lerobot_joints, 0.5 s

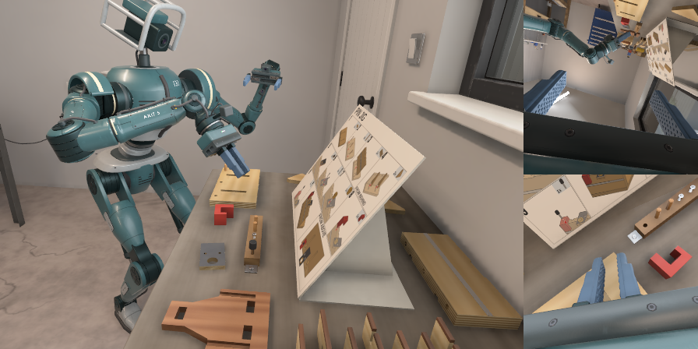R joints 80 34 -69 100 50 -78 -129, 607 -115 935, 69 13 -71, 18 -98 0, 18. L joints 6 53 51 123 -52 88 -18, 311 309 1089, 44 -87 -22, 89 46 -6, 110. Torso joints 264. Base. Camera 1131 -699 1240, -57 73 -37, 77 63 5
{"right_j1.pos": 80.1, "right_j2.pos": 34.4, "right_j3.pos": -69.1, "right_j4.pos": 99.5, "right_j5.pos": 49.5, "right_j6.pos": -77.7, "right_j7.pos": -128.9, "right_grip.pos": 16, "left_j1.pos": 6.0, "left_j2.pos": 53.3, "left_j3.pos": 50.7, "left_j4.pos": 123.1, "left_j5.pos": -51.7, "left_j6.pos": 88.0, "left_j7.pos": -18.2, "left_grip.pos": 100, "t1.pos": 264.3, "forward.pos": 0.0, "left.pos": 0.0, "turn_left.pos": 0.0}

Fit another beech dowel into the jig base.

{"right_j1.pos": 78.9, "right_j2.pos": 31.2, "right_j3.pos": -69.1, "right_j4.pos": 74.3, "right_j5.pos": 49.9, "right_j6.pos": -63.1, "right_j7.pos": -143.2, "right_grip.pos": 16, "left_j1.pos": 6.0, "left_j2.pos": 53.2, "left_j3.pos": 50.7, "left_j4.pos": 123.1, "left_j5.pos": -51.7, "left_j6.pos": 88.0, "left_j7.pos": -18.2, "left_grip.pos": 100, "t1.pos": 264.4, "forward.pos": -0.1, "left.pos": 0.0, "turn_left.pos": 0.0}
